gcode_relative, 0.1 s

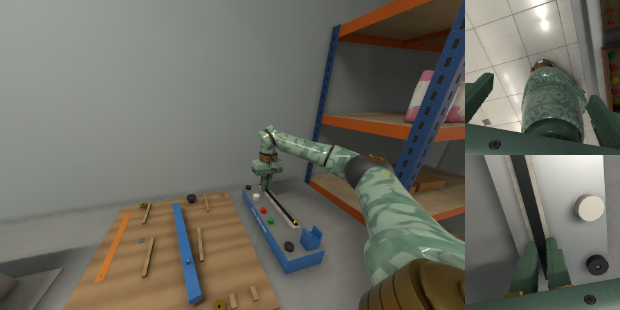R 506 -554 78, -1 0 -100, 50 86 0, 11. L 330 350 63, -7 -1 -100, 49 -87 -3, 110. Base. Head -46 20. Camera 221 -67 424, 65 -67 -35, -72 -70 0

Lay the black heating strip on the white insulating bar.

T1 G91 G1 X-0.2 Y-0.7 Z-1.7 A0.0 B0.0 C0.0 S7.0
